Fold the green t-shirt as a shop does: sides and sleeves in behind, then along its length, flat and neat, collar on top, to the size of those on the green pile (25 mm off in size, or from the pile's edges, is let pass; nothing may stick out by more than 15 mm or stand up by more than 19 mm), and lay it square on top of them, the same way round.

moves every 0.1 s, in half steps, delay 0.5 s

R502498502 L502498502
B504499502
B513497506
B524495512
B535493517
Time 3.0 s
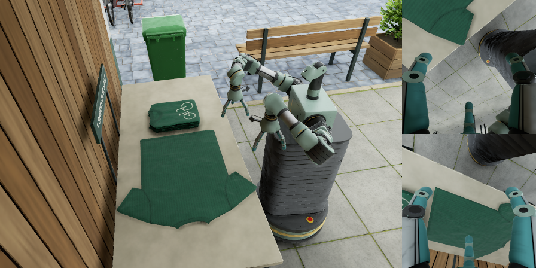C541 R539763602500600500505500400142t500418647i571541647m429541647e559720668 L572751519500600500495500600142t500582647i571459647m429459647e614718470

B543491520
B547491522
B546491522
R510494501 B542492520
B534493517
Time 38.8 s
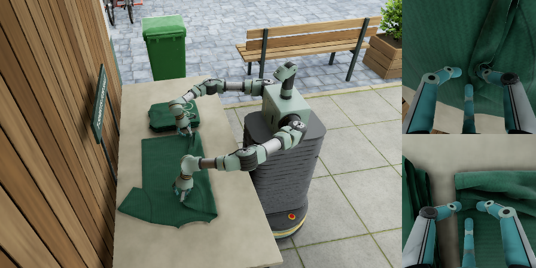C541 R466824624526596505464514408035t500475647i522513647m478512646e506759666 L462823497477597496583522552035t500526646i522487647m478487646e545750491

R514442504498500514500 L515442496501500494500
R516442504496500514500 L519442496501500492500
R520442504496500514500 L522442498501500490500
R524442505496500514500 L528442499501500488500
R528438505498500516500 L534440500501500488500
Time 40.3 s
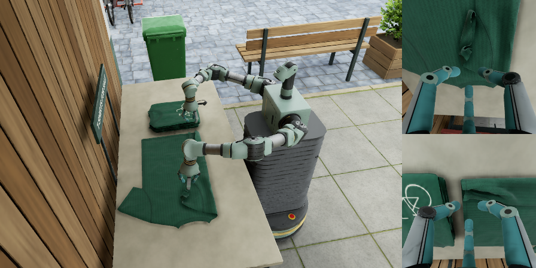C541 R475795626500600500462500407039t500472647i524514647m476514646e512744685 L474795495489599498585511552039t500528646i524486647m476486646e551732489

hold
hold
R504496500 L504496502
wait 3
R500504496500502502500t500498500i502501500m498501500 L507504507502498502500t500502500i502499500m498499500
R499510492499502506500t500496500i504502500m497502500 L508510515504496504500t500505500i504498500m496498500
R498518486499502508500m497502500 L511516523505494507500
R496522483499504510500t500496500i503502500m497502500 L513520528505492507500t500504500i503498500m496498500
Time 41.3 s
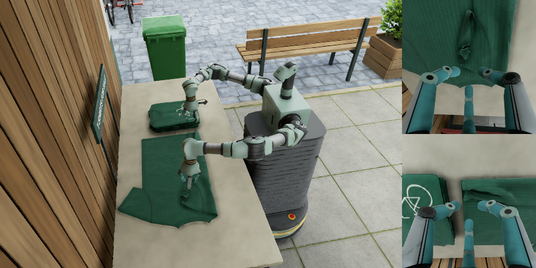C541 R475794626500600500462500407039t500472647i524514647m476514646e513743685 L475794495490599498585510552039t500528646i524486647m476486646e551732489

R496526483499504510500t500497500i503502500m497502500 L513524532507490509500t500504500i504498500m496498500
R494528483499506510500t500496500i503502500m496502500 L512526534507490509500t500504500i504498500m496498500
R494532483499506512500t500496500i504502500m496502500 L512530534509490511500t500505500i505497500m495497500
R494534481499506512500m496502500 L512532534509490513500
R494538481498506514500t500495500i505502500m495503500 L511534531509488513500t500506500i506497500m494497500
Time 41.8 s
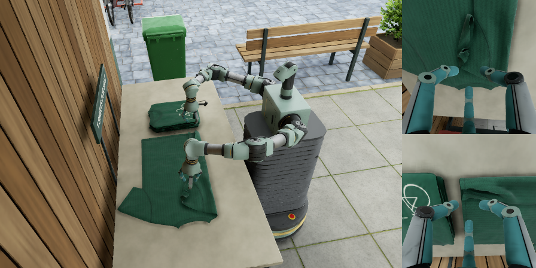C541 R475796624497600500461499408046t500469647i527516647m473515646e512744685 L475796498487599499583511554047t500532646i527484647m473484646e553732488

R496538481498506514500 L509536531509488513500t500504500i503498500m497498500
R496540485498506516500t500494500i505503500m495503500 L509538529511488513500t500507500i506496500m494496500
R497540488498506516500t500497500m497502500 L507538527511488513500t500504500i503498500m497498500e510528483
R499540492498506516500t500494500i505504500m495503500 L506540521511486513500t500508500i507496500m493496500e512528483
R501540494498506514500t500496500i503502500m497502500 L504540519509488513500t500503500i504498500m497498500
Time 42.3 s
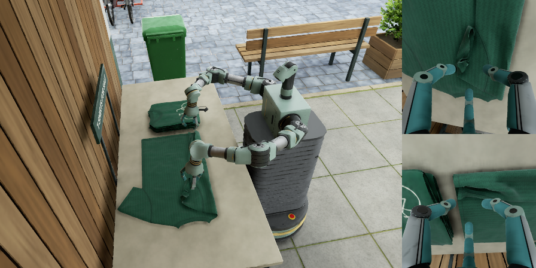C541 R473803621490600499458495409057t500463647i532518647m468518647e511749684 L477802504480598503578514560060t500538646i533481647m467481647e556735483

R500540496499504510500t500496500i504502500m496502500 L503540512507490511500t500505500i505497500m495497500
R502540498499502508500 L503538510505494509500
R502538500e498522498 L499536508
R502536502 L497534506502498502500
R502532502 L495532506
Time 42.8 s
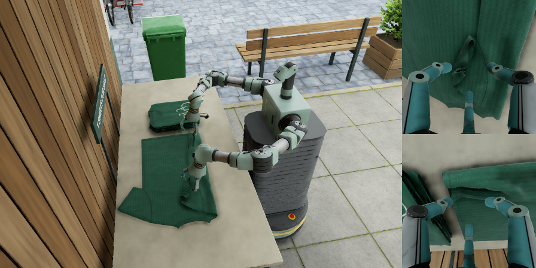C541 R471811618480598499455490411072t500456647i538522647m462522647e510755683 L478810509472596507571516568077t500547646i540477647m460477647e559741479

R502530502 L496530504
R502526502 L496526502
R502522500 L494520501
L498514502
L500506502
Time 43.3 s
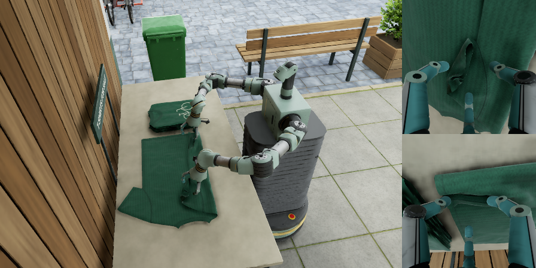C541 R471819617476597499455488412078t500453647i541523647m459523647e510760684 L477818510467594509568517571085t500551646i543475647m456475647e560745477

hold
R502498502
hold
hold
hold
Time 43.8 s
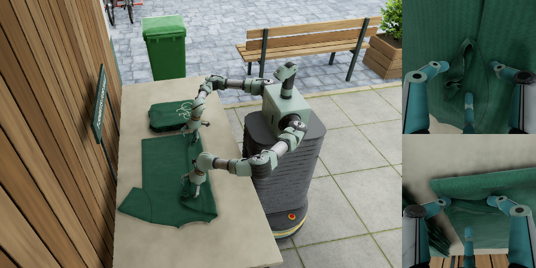C541 R471824617476597499454488412078t500453647i541523647m459523647e510763684 L476823511467594509568517571085t500551646i544475647m456475646e558749478

hold
R500498502
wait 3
R498498502 L492498501
R492498501 L482498502
R488498501 L473498503
R484498500 L471496505
R484498500 L471496505
R486498498 L471496505
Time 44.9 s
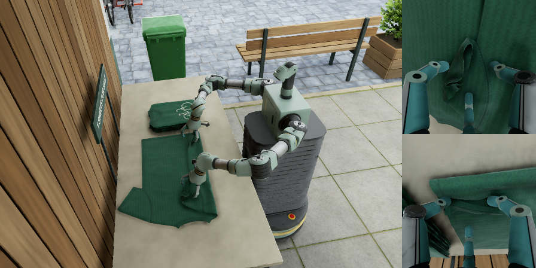C541 R471824617476597499455488412078t500453647i541523647m459523647e510763684 L476823511467594509568517571085t500551646i544475647m456475646e558749478

R486498498 L472498503
R486498500 L471498505
R484498500 L472498503
R484498500 L469496505
R484498500 L472496503
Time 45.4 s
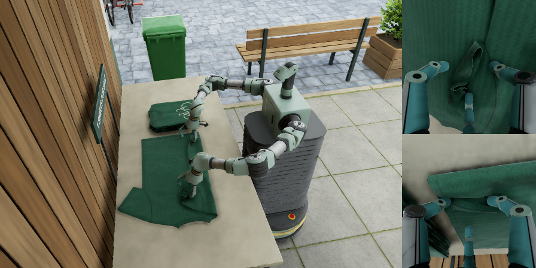C541 R468824617476597499454488412078t500453647i541523647m459523647e510764683 L471823511467594509568517571085t500551646i544475647m456475646e554749481

R484498500 L472498503
R484498500 L472498503
R486498500 L472496503
L479496504
hold
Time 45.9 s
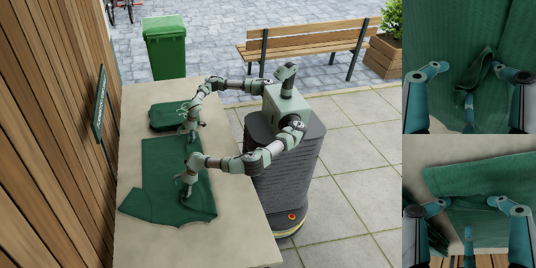C541 R465824617476597499455488412078t500453647i541523647m459523647e510764681 L465824511467594509568517571085t500551646i544475647m456475646e550751485

R500496500
hold
hold
hold
hold
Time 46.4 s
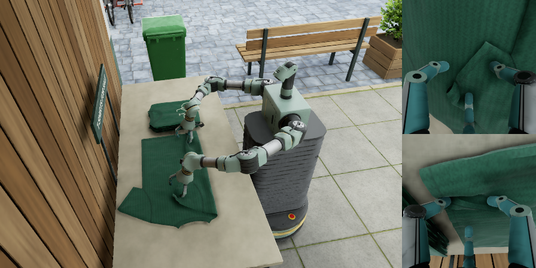C541 R462824617476597499455488412078t500453647i541523647m459523647e509764680 L459824512467594509568517571085t500551646i544475647m456475646e546752489

hold
R500490500 L500488502
R498480500 L500478502
R498470500 L498468502
R498462502 L500462500
R500458502 L500458500
R502456502t500501500i499500500m501500500 L502454500500498500500t500499500i499501500m501501500
R504454502500500496500t500505499i494497499m506497499 L506452497499492494500t500495500i494503499m506503500
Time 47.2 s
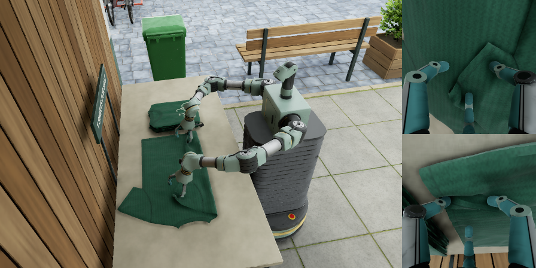C541 R462824617476597499455488412078t500453647i541523647m459523647e509764680 L458823512467594509568517571085t500551646i544475647m456475646e545752490

R506452503501498492500t500503500i497499500m503499500 L513450491499484488500t500496500i497502500m503502500
R509450505501496488500t500506499i493496499m507496499 L524448481500478482500t500494499i493504499m507504499
R515450508502494486500t500501500i499499500m501499500 L538446470498476480500t500487498i485509497m516509497
R523450511502494484500t500503500i496497500m504497500 L553446458498474480500t500497500i497502500m503502500
R529452513502492484500t500500501i500500501m500500501 L567446443498474478500t500493500i492505499m508505499
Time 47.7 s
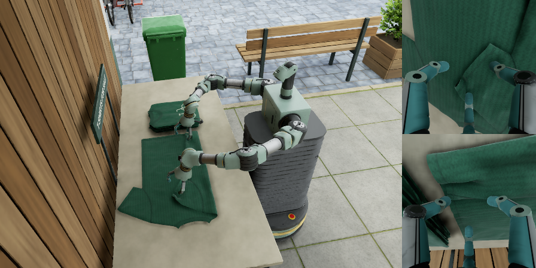C541 R461817617476597499455488412077t500454647i541523647m460523647e509760679 L458816512467594509568517572084t500550646i543475647m457475647e545749490

R534452516502494484500t500504500i495497500m505497500 L580450433498474478500t500503502i505497502m494497502
R538456518500494486500t500500501i500500501m500500501 L591452424498474478500t500500501i503498501m497498501
R540458519500494486500t500501500 L598456418500476480500i504498501
R542464519502494486500i499500500m501500500 L602458415500476482500t500499500i500500501m501500500
R544466519501494488500t500502500i500500499m500500499 L602462415500478482500i499501500m501501500
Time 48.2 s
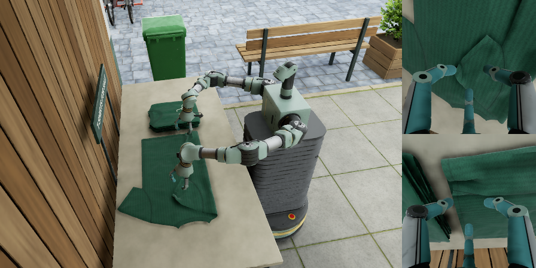C541 R463808618484599499456492410064t500459646i535520646m466520646e509753679 L464807506478597504558510581060t500540646i532481645m468481645e546741491

R542470519501496488500t500501500i499499500m501499500 L600466419498480484500i499500500
R540474519501496490500t500502500 L591470426498482484500t500495499i494503498m505503499
R534478516501496492500t500501500 L582474437499486488500t500499500i499500500m501500500
R525486513 L557482456499490490500t500496499i495503499m505503499
Lt500501500i502499500m499499500
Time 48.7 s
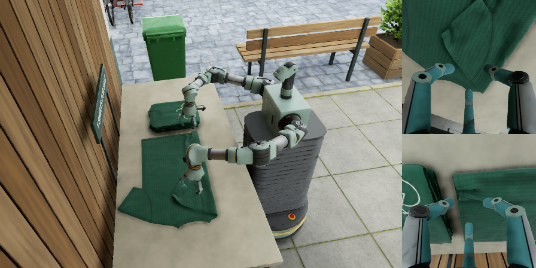C541 R471800621494600499460497409061t500461647i533519647m467519647e511747682 L482798490491600501545503589063t500540647i534480647m466480647e556734483

R508496505500500498500
Li502499501m498499501
R502498502 L502496502500500500500
hold
hold
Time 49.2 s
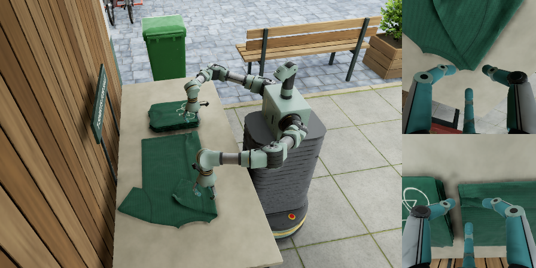C541 R478796624499600500462500407059t500462647i533518647m467518647e512744685 L498793477499600500535500594055t500536646i530482646m469482646e569730475

hold
R500508502498504500500t500501500i499500500
R498518502496508498500i498499500m502499500
R498532504492512495500t500504499i494497498m506497498
R498538504491514495500t500503500i498499500m502499500
R497544506491516495500t500505499i494497498m506497498
R495548506489518495500t500502501i500500501m500500501
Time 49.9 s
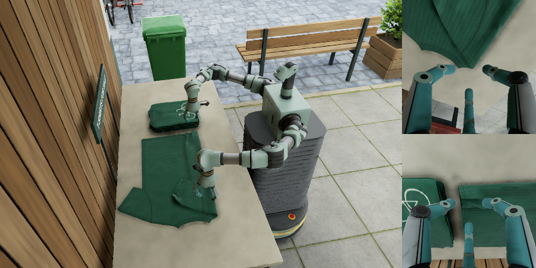C541 R478796624500600500462500408059t500462647i533518647m468518647e512744685 L498793477500600500535500594059t500537646i532481647m468481647e569730475

R497550506489522495500t500504499i495497499m505497499
R498552504487522494500t500501501i500500501m500500501
R498552504487524492500t500504499i495497499m505497499
R498552504487522492500t500500501i501501501m499501501
R500550504491518495500t500499500
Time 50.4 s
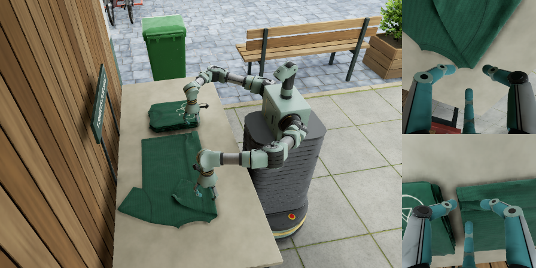C541 R477802624502600496455497411051t500466646i529516646m471516646e512750687 L498793477500600500535500594059t500537646i532481647m468481647e569730475

R502548502494512497500
R502544500
R502540500498504500500
R502536500
R502532502
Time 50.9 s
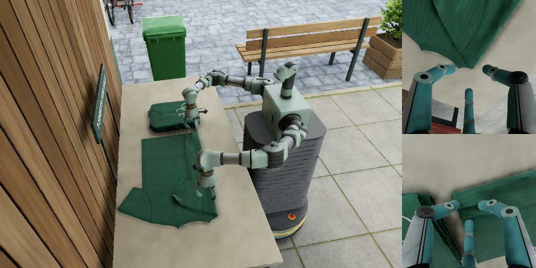C541 R476812624506599487442492419042t500470646i525514646m475514646e513759690 L498793477500600500535500594059t500537646i532481647m468481647e569730475

R502528502
R502522502
hold
hold
hold
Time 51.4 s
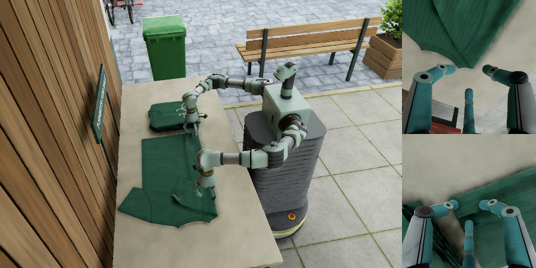C541 R476821624506599484438491422046t500468646i527516647m473516647e514766692 L498793477500600500535500594059t500537646i532481647m468481647e569730475

hold
hold
R502500500t500498500i502501500m497501500
R500500498t500496500i504502500m495502500
R498498496m495502500
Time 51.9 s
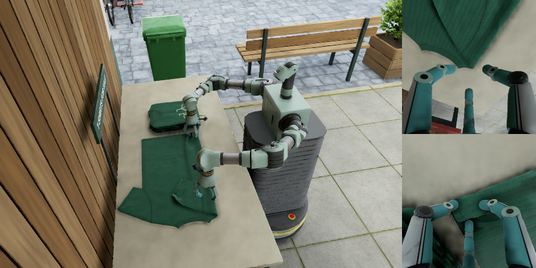C541 R476826624506598484438491422046t500469646i527516647m473516647e514769692 L498793477500600500535500594059t500537646i532481647m468481647e569730475

R498498496t500497500i503502500m494503500
R498498496t500497500i503502500m493504500
R498498496t500496500i504502500m492504500
R498498496m493504500
R496498496t500496500i504502499m493505500
Rm494504500
R498498498t500496500i504502500m493505500
R498498496
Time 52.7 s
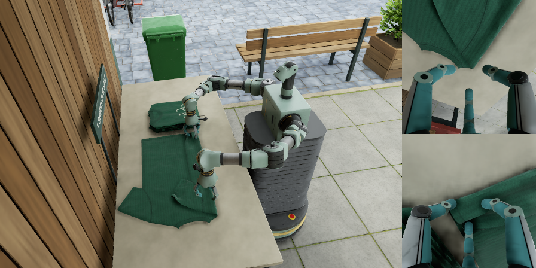C541 R476826624506598484438491422056t500464646i531518647m469518646e513769691 L498793477500600500535500594059t500537646i532481647m468481647e569730475

R498498496t500496500i504502500m494504501
R498498496t500497500
R498498496t500495500i504502500m495503501
R496498496
hold
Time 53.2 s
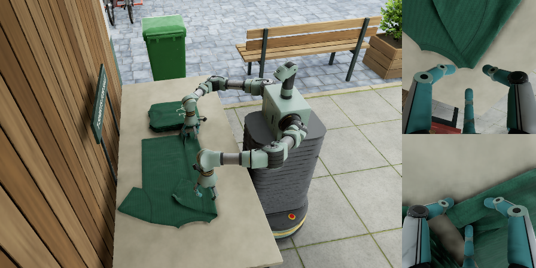C541 R475826623506599484438491422069t500459646i536521646m461523646e513769690 L498793477500600500535500594059t500537646i532481647m468481647e569730475

R498498498i501501500m498501500
hold
Rm499500500
hold
Rm500499500
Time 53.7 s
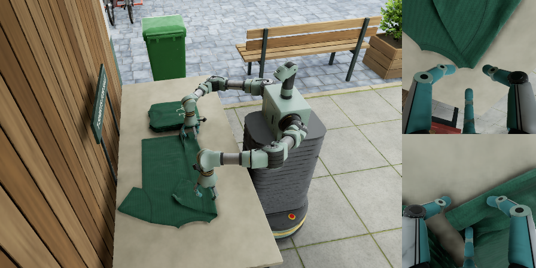C541 R474825622506599484438491422081t500453646i541523647m456526647e512769688 L498793477500600500535500594059t500537646i532481647m468481647e569730475

Rm501499501
hold
R508498503m502499501
R513500506m502499500
R517500508
R519500508m502499500
R519500508
R519500510
R519500510m501498500
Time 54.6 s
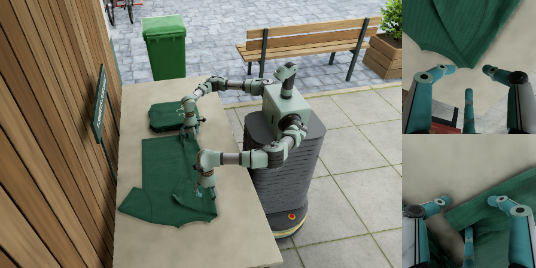C541 R474825621506599484438491422082t500452646i542524647m456525647e512768688 L498793477500600500535500594059t500537646i532481647m468481647e569730475

R521500508
R521498508
R519498508t500501500i499499500
R513490508t500505500i494497500m505496500
R509482505t500503500i498499500m502498500
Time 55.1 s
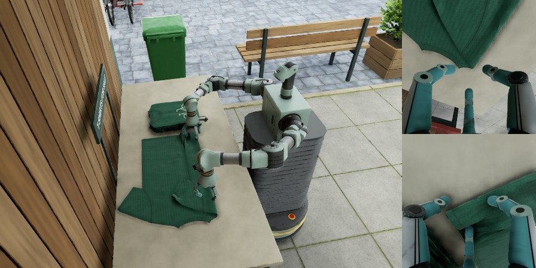C541 R477825622506599484438491422081t500452646i542524647m458525647e513769690 L498793477500600500535500594059t500537646i532481647m468481647e569730475

R504474502t500506499i493496499m507495499
R502470500t500501500i499500500m501500500
R502472500t500504500i495497499m505497499
R500478500498500502500i498499500m503499500
R496484502495500506500t500503500i495497500m505497500
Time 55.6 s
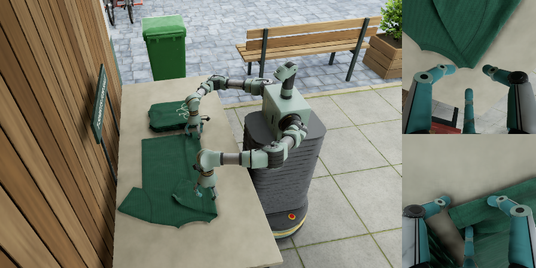C541 R480825624506599484438491422078t500453646i540523647m459524647e515769693 L498793477500600500535500594059t500537646i532481647m468481647e569730475

R489490505493500509500t500511498i486492497m514492497
R485492506491500511500t500504500i497498500m504498500
R481494508490500513500t500504501i497498501m503498501
R483496506490502513500t500502501m500500502
R485498504493502511500t500504501i499499501
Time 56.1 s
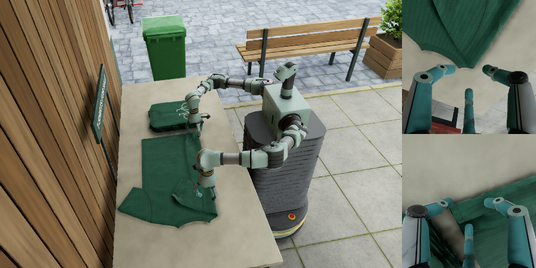C541 R481821624506598484438491422065t500459646i535520646m465520646e514767693 L498793477500600500535500594059t500537646i532481647m468481647e569730475

R492504503t500505499i493496498m507496498
R496510504t500510497i486492495m514492495
R500518502498500502500t500501500i501500500m499500500
R502522500t500498501i505503502
R502524500
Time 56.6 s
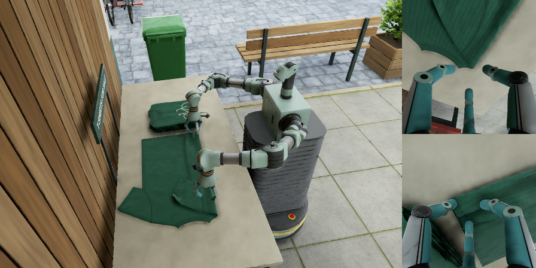C541 R477819624499598478438482423050t500466647i528516646m472516647e516768697 L498793477500600500535500594059t500537646i532481647m468481647e569730475

R502522500
R502516502t500499500
hold
hold
hold
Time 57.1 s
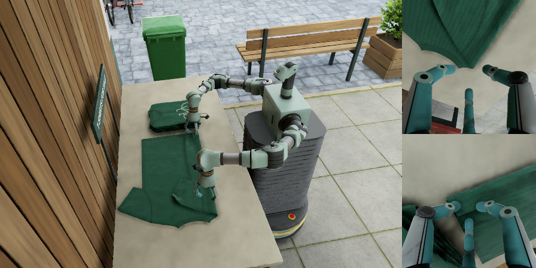C541 R476822625496597476439479424039t500471646i523513645m477513646e517770698 L498793477500600500535500594059t500537646i532481647m468481647e569730475

R500502498502500498500t500495501i502501500m498502500
R498502496503500494500t500493501i504502500m496503500
R496502496503498490500t500491501i504502500
R496502496503498488500t500491501i503502500m497502500
R498502496t500490501i503502500m497502500
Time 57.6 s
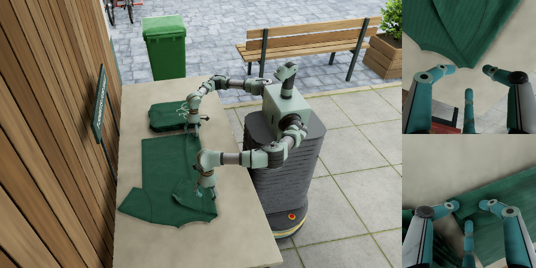C541 R476825625496597476439478424044t500471646i527515647m474515646e517772698 L498793477500600500535500594059t500537646i532481647m468481647e569730475

R498502496503500494500t500489501i503502500m496502500
R498502496t500489501i504502500m496502500
R498502496502500498500t500489501i504502500m496502500
R498502496t500490501i504502500m496502500
R498502496502500500500t500489500i504503500m496503500
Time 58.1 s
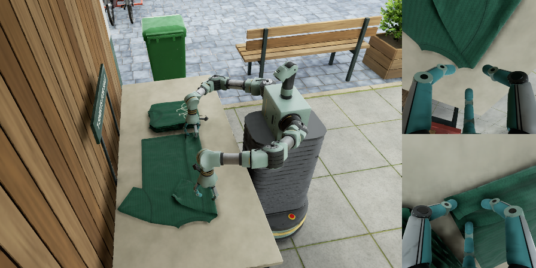C541 R475825624501598478438483423055t500465646i531518647m470518647e516771695 L498793477500600500535500594059t500537646i532481647m468481647e569730475

R498502496502500500500t500490500i504502500m496502500
R498502496502500500500t500490500i505503500m495503500
R498502498502500500500t500492500
R498502498502500500500t500491500i504503500m495503500
R498502498502500500500t500493500i503502500
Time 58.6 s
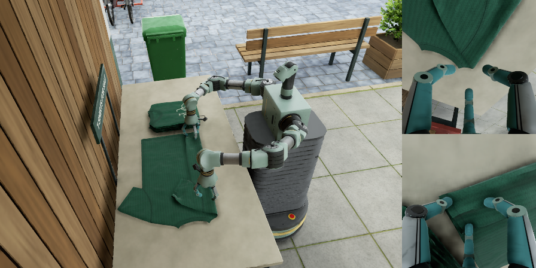C541 R474825622503598479438485423069t500455646i536520647m464521647e514770692 L498793477500600500535500594059t500537646i532481647m468481647e569730475

R498502496502500500500t500492500i504502500m495503500
R498500496m495503500
R498500496502500500500t500495501
Rt500497501m498501500
R500500500t500503501i495497500m505497500
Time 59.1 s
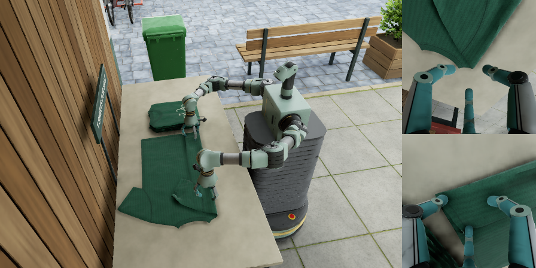C541 R474825621503598481438487423083t500447646i542524647m459524646e513770690 L498793477500600500535500594059t500537646i532481647m468481647e569730475

Rt500511500i488493499m513492499
Rt500518499i481489497m520488497
Rt500517498i483490496m518490496
Rt500513498i489494498m512493498
Rt500508499
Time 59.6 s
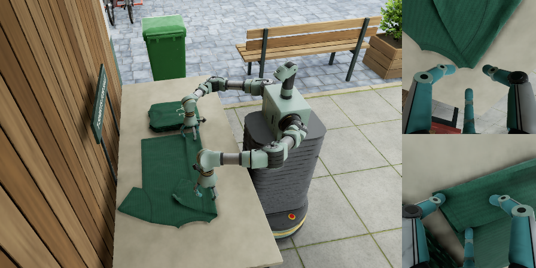C541 R473825620503598483438488422092t500442647i545526647m454527646e512769688 L498793477500600500535500594059t500537646i532481647m468481647e569730475

Ri499499501m501499501
Rt500502501m499500502
Ri501500502m499501502
hold
hold
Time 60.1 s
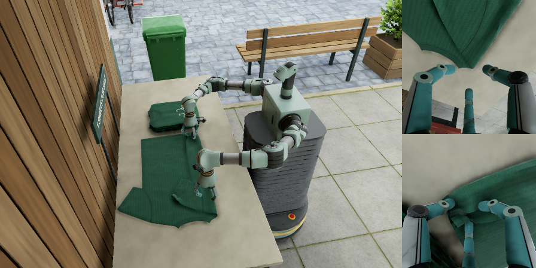C541 R473825620503598483438488422047t500463645i524514644m476514643e512769688 L498793477500600500535500594059t500537646i532481647m468481647e569730475

Rt500501500
R504498502i500501500
R505498507m499500500
R507498509
R509500511m499500501
R509500511t500499501
R509500513i501500500
R509498513
R509500513t500499500m501500500
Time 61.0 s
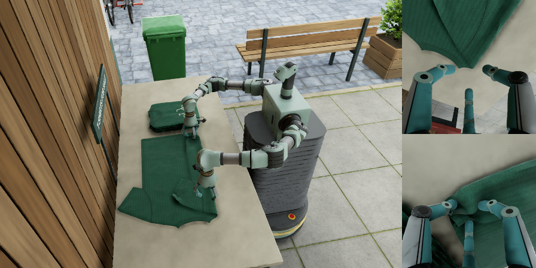C541 R473825621503598483438488422045t500466646i525515646m475515646e512769688 L498793477500600500535500594059t500537646i532481647m468481647e569730475

R509500511i500500501
hold
Rt500499500
hold
R502498502
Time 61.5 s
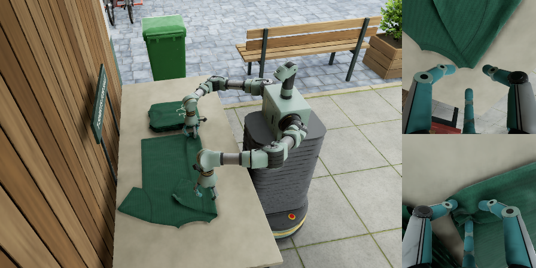C541 R474826623503598483438488422046t500467646i525515646m474515647e513769690 L498793477500600500535500594059t500537646i532481647m468481647e569730475

Rt500499501
hold
Rt500498501i501500500m499500500
Rt500491501i508505501m492504501
R502498502t500483500i517510500m483509500
Rt500480500i519511500m481511500
Rt500483500i514508499
Rt500486500
Rt500490500
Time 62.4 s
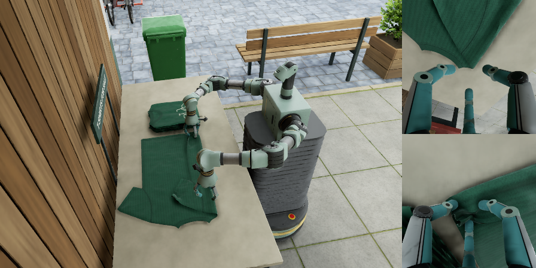C541 R475826624503598483438488422046t500467646i526515647m474515647e514769692 L498793477500600500535500594059t500537646i532481647m468481647e569730475

Rt500492500
R502498502t500493500i502501500m498501500
R502496502m498501500
R502494502t500494500i503502500m497502500
R502492502
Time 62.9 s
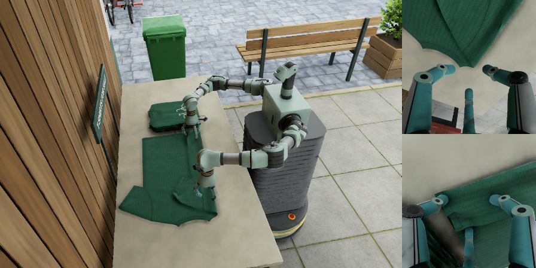C541 R475825624503598483438488422090t500446646i545526647m455526647e514769692 L498793477500600500535500594059t500537646i532481647m468481647e569730475

R504490502
R504486502t500499500
R502482500t500501500m499500500
R502476500t500504500
R502472500t500505500
R502468500
